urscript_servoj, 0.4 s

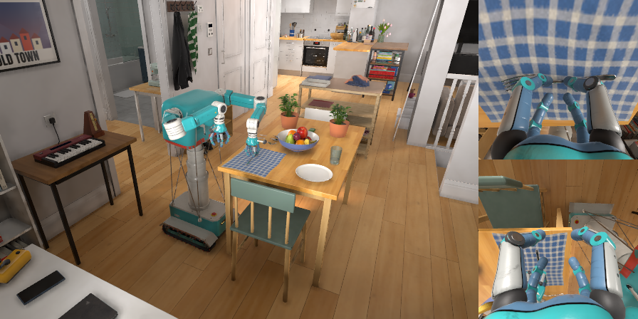R joints 86 68 -56 124 105 -99 -60, 372 -223 196, 0 0 -100, -73 68 0, 55, tips 0 -34 123, 34 0 123, 0 34 123, -34 0 123. L joints 89 27 -80 88 -92 81 35, 457 27 36, 0 -1 -100, 73 -69 1, 28, tips 0 21 123, 21 0 123, 0 -21 123, -20 0 123. Torso joints 327. Base. Camera 1305 -1604 931, -45 77 -45, 87 50 -1
servoj([1.4968, 1.1827, -0.9795, 2.1668, 1.8399, -1.7254, -1.0423]) # right
rq_move(144) # right
set_thumb([0.000, -0.034, 0.123]) # right
set_index([0.034, 0.000, 0.123]) # right
set_middle([0.000, 0.034, 0.123]) # right
set_ring([-0.034, 0.000, 0.123]) # right
servoj([1.5518, 0.4775, -1.4018, 1.5396, -1.6110, 1.4167, 0.6139]) # left
rq_move(199) # left
set_thumb([0.000, 0.021, 0.123]) # left
set_index([0.021, 0.000, 0.123]) # left
set_middle([0.000, -0.021, 0.123]) # left
set_ring([-0.020, 0.000, 0.123]) # left
set_torso([0.327])
set_base([0.000, 0.000, 0.0000])

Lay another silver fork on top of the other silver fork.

rq_move(143) # right
set_index([0.035, 0.000, 0.123]) # right
set_middle([0.000, 0.035, 0.123]) # right
set_ring([-0.035, 0.000, 0.123]) # right
servoj([1.5715, 0.6665, -1.3517, 1.7726, -1.5552, 1.4672, 0.3819]) # left
rq_move(179) # left
set_thumb([0.000, 0.026, 0.123]) # left
set_index([0.026, 0.000, 0.123]) # left
set_middle([0.000, -0.026, 0.123]) # left
set_ring([-0.025, 0.000, 0.123]) # left
set_base([0.000, 0.000, -0.0001])
